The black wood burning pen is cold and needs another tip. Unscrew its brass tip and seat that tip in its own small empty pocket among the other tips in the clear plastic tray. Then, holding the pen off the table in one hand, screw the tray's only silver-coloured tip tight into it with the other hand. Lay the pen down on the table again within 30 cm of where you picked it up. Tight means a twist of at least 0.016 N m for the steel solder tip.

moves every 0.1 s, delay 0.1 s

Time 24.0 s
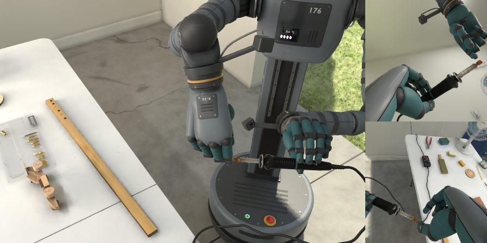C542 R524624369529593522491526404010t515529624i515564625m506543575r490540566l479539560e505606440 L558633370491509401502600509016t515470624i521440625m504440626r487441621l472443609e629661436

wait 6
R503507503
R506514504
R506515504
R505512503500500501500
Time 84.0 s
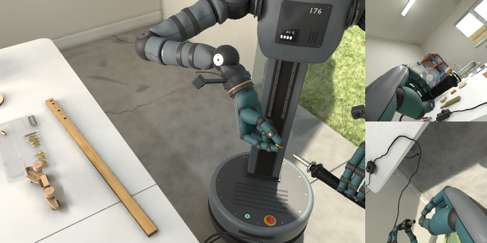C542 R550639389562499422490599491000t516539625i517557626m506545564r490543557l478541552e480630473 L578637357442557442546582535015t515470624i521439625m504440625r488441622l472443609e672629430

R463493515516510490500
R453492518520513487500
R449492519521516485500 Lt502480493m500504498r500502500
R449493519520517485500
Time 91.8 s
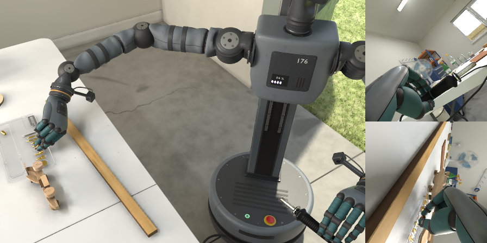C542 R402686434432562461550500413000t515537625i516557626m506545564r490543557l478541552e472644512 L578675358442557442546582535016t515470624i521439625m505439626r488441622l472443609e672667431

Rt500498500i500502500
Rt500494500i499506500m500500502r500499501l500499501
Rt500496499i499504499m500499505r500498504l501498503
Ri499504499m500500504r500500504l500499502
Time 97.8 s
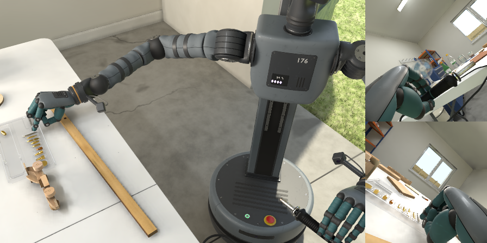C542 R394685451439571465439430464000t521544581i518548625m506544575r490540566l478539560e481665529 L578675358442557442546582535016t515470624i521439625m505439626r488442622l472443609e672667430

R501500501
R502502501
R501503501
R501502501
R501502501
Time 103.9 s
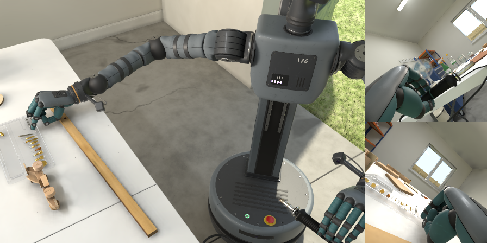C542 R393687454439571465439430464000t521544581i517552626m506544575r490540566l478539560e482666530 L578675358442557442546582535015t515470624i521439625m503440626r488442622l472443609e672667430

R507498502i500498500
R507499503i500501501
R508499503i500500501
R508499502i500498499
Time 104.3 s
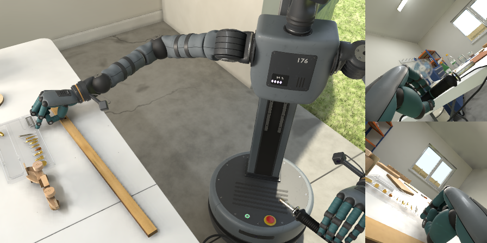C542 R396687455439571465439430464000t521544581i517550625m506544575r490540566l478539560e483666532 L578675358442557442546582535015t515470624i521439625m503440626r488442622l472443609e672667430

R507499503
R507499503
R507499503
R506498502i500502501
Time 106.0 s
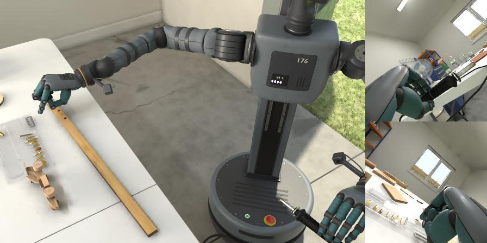C542 R400673456439571465439430464000t521544581i518547624m506544575r490540566l478539560e484659537 L578675358442557442546582535016t514470624i521439625m503440626r487442622l472443609e672667430

R482521495
R485519495
R489515497
R494511499
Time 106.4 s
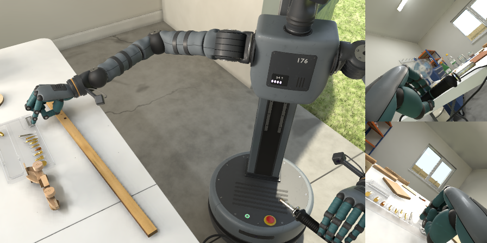C542 R393682454439571465439430464000t521544581i518547624m506544575r490540566l478539560e481662530 L578675357442558442546582535016t514470624i521439625m503440626r487442622l472443609e672667430

R498508500
R500505501
R501504501
R501504501
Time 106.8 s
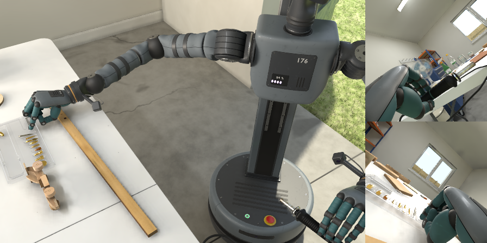C542 R391686453439571465439430464000t521544581i518547624m506544575r490540566l478539560e480664528 L578675358442557442546582535016t514470624i521439625m503440626r487442622l472443609e672667431

R501502501i499500500
R501502501
hold
hold
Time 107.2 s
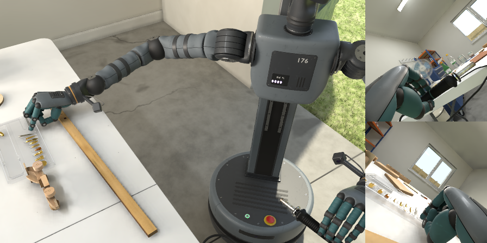C542 R391687453439571464439429464000t521544581i517548625m506544575r490540566l478539560e481665528 L578675358442557442546582535016t514470624i521439625m503440626r487442622l472443609e672667430

R502501502
R503501502
R505501503
R507501503i500498499
R508500504i500497499
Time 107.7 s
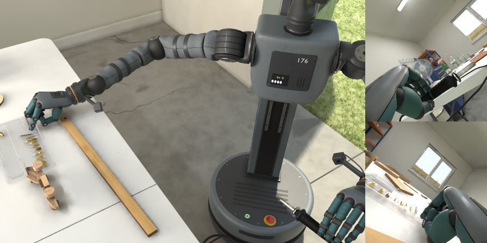C542 R392687453439571464439429464000t521544581i517550625m506544575r490540566l478539560e481665529 L578675357442558442546582535016t514470624i521439625m503440626r487442622l472443609e672667430

R508500504i501496499
R508500504i500498499
R508500503i501496499
R507501503i501495498
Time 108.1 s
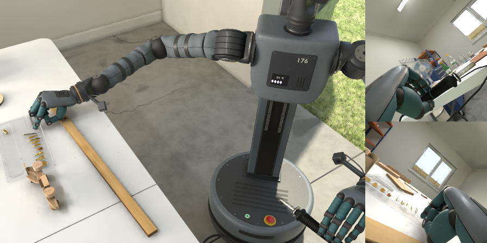C542 R395687455439571464439429464000t521544581i517550625m506544575r490540566l478539560e483666531 L578675358442557442546582535016t514470624i521439625m503440626r487442622l472443609e672667430

R507501504i500497499
R508501504i500495498
R508501504
R507500503i501495498
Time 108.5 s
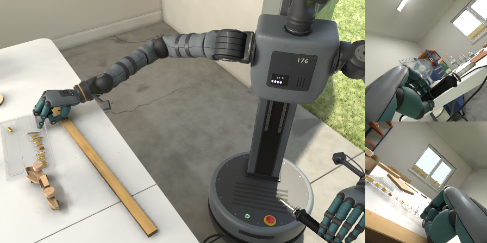C542 R398687456439571464439429464000t521544581i517550625m506544575r490540566l478539560e485667534 L578675358442557442546582535016t514470624i521439625m503440626r487442622l472443609e672667430

R505501502 Lt501480494m501505498
R503501502i500497499
Ri500498500
Ri500497499
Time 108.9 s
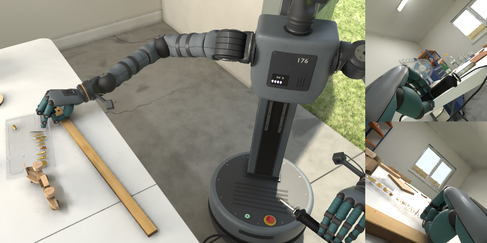C542 R399687456439571464439429464000t521544581i517549625m506544575r490540566l478539560e485667535 L578675358442557442546582535016t514470624i521439625m504440626r488442622l472443609e672667430

R501501501i501494498
hold
hold
hold
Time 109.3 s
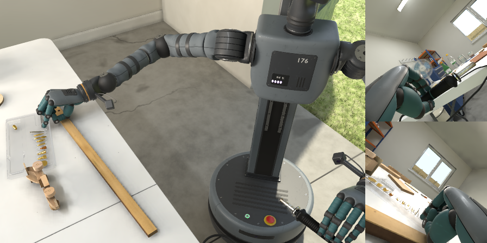C542 R400687456439571464439429464000t521544581i517547624m506544575r490540566l478539560e485667535 L578675358442557442546582535016t515470625i521439625m504440626r488442622l472443609e672667430

hold
hold
hold
hold
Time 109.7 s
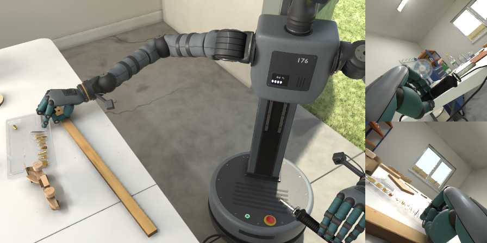C542 R400687456439571464439429464000t521544581i517547624m506544575r490540566l478539560e485667535 L578675358442557442546582535016t515470625i521439625m504440626r488442622l472443609e672667430

R501498501i500497499
R501493501
R501483502 Lt501479493i499509497r501503499
R501474501i500501500
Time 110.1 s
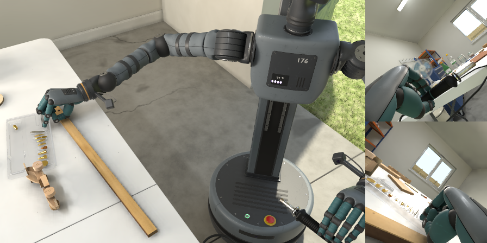C542 R399685456439571465439430464000t521544581i518545624m506544575r490540566l478539560e485664535 L578675357442558442546582535016t515470625i521439625m504440626r488442622l472443609e672667430

R502470500i500502501
R501472500
R501482500i500502501
Ri499502501
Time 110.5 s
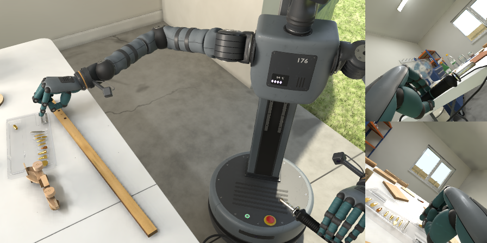C542 R400674456439571465439430464000t521544581i518546624m506544575r490540566l478539560e484658536 L578675358442557442546582535016t515470624i520439625m504440626r488442622l472443609e672667430

hold
hold
Rt500501502i499504501
Rt499499516i498518504
Rt497482538i497533505
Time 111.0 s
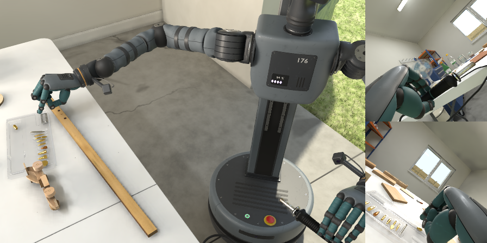C542 R400673456439571465439430464000t521544582i517548624m506544575r490540566l478539560e484658536 L578675358442557442546582535016t515470624i520439625m504440626r488442622l472443609e672667430

Rt495454541i498551500l501500500
Rt496449526i500539498
Rt498462506i501529495
Rt499482497
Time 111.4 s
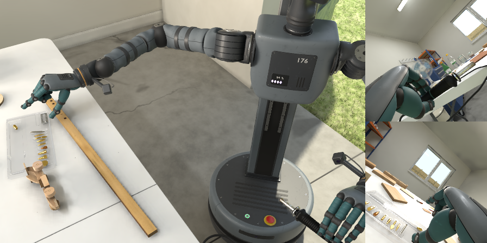C542 R400673456439571465439430464056t516499626i515597626m506544575r490540566l478539560e484658536 L578675358442557442546582535016t515470624i520439625m504440626r488442622l472443609e672667430

Ri500506498
hold
R500499500502497501500t500507501i500495501
R497501498509491504500t500514501i500490501
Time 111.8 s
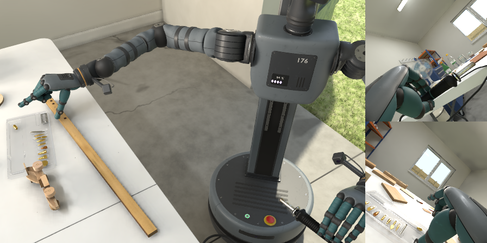C542 R399673456439571464440430462068t515490623i516602625m506544575r490540566l478539560e484657536 L578675358442557442546582535016t515470624i520439625m504440626r488442622l472443609e672667430

R495502496515487506500t500515500i500488501
R495503496516485506500t500512494
R496503496515486506500t500511487i500492491
R496501497513488505500t500511484i499491486
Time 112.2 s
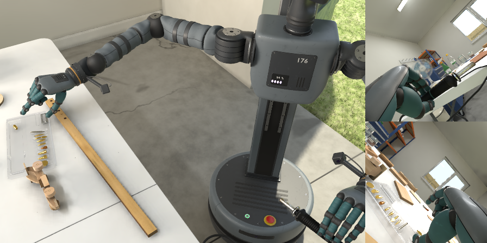C542 R397675455440573468454436438045t516507621i516590626m506544575r490540566l478539560e481648535 L578675358442557442546582535016t515470624i520439625m504440626r488442622l472443609e672667430

R497501497511490504500t500510488i500490483
R497502498511490504500t501511493i501490489
R496502498512489505500t501510497i502489495
R496503497513489505500t501511499i501490499
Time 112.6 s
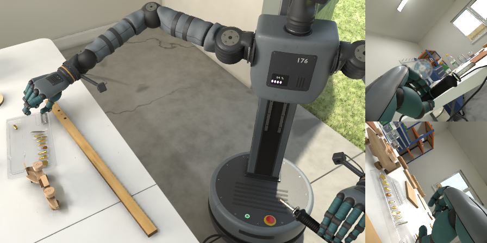C542 R395675453440575472473448419022t516522606i516574608m506544575r490540566l478539560e478633527 L578675358442557442546582535016t515470624i520439625m504440626r488442622l472443609e672667430

R497504496514488505500t501508500i501489500
R496504496515486506500i501489500
R495504496516485506500t501503500i501495500
R495504496517485506500t500505500i500496500
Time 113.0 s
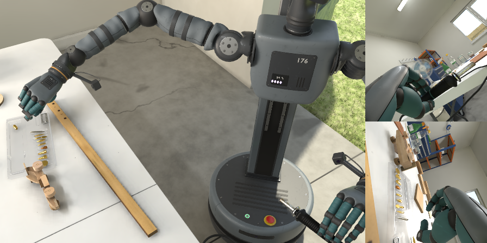C542 R392677451439575476492463407008t517530607i518562608m506543574r490540566l478539560e476629519 L578675358442558442546582535016t515470624i520439625m504440626r488442622l472443609e672667431

R496504497516486506500t499496499i500497499m500500499r500500499
R497503497514487506500t500497500i500498500m500500499
R497503497512488505500t500501500m500501500
R498504498510491504500t500503500m500500501
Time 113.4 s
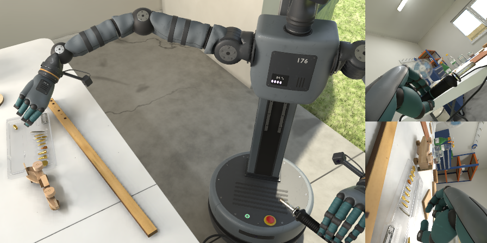C542 R390679449437575481517489402008t517529606i518560608m506543574r490540566l478539560e473632507 L578675358442557442546582535016t515470624i520439625m504440626r488442622l472443609e672667431

R499505499508493504500t500504500
R500504499506494503500t500501499i500498499
R501506500504496502500t500501500i500499500
R501506499502498501500i500498499
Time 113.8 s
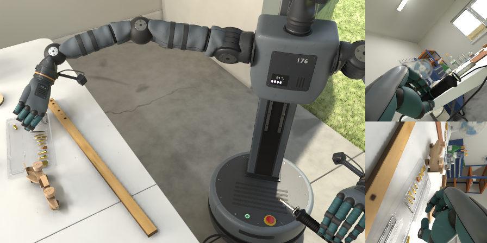C542 R389682449435574483525500403004t517533606i518559608m506543574r490540566l478539560e472635502 L578675357442557442546582535016t515470624i520439625m504440626r488442622l472443609e672667431

R502507500t500501500i500501500
R502507501t500501500
R502507501i500501500
R502504501
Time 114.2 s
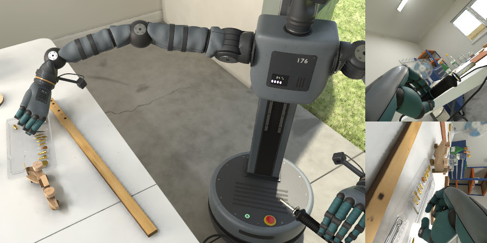C542 R388686448436574483526500403003t517534606i518560608m506543574r490540566l478539560e471637500 L578675358442557442546582535016t515470624i520439625m504440626r488442622l472443609e672667431

hold
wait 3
R502499501
Lt502479492i501509497r500503499
hold
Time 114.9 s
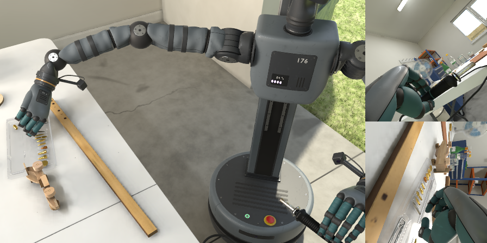C542 R388686448436574483526500403003t517534606i518560608m506543574r490540566l478539560e471637500 L578675358442557442546582535016t515470624i520439625m504440626r488442622l472443609e672667431

hold
hold
hold
hold
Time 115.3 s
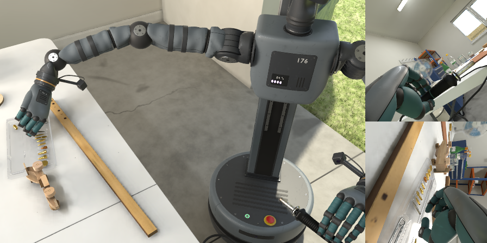C542 R388686448435574483526500403003t517534606i518560608m506543574r490540566l478539560e471637500 L578675358442557442546582535015t515469624i522439626m504440626r488442622l472443609e672667431

hold
R504499501
hold
hold
hold
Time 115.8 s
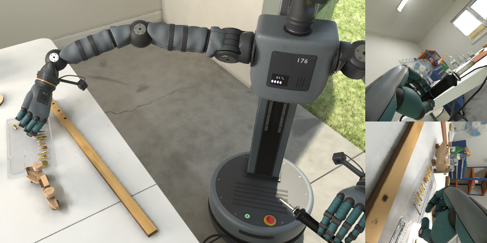C542 R389686448435574483526500403003t517534606i518560608m506543574r490540566l478539560e471637501 L578675358442557442546582535015t515469624i522439626m504440626r488442622l472443609e672667431

R503501501500501500500
R504503501500502500500
R504503502500502500500
R504503502 Lt501480494
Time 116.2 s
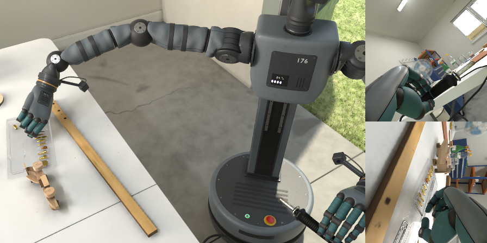C542 R389688449435575484524500403003t517534606i518560608m506543574r490540566l478539560e471637503 L578675358442557442546582535015t515469624i522439626m504440626r488442622l472443609e672667431

R504503501500501500500
R503502501
hold
hold
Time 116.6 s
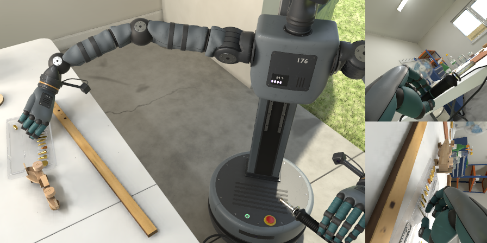C542 R390689449435575485523500403003t517534606i518560607m506543574r490540566l478539560e472637504 L578675358442557442546582535015t515470624i522439626m504440626r488442622l472443609e672667431

R502500501
Rt500504500i500496500
hold
Ri500496500
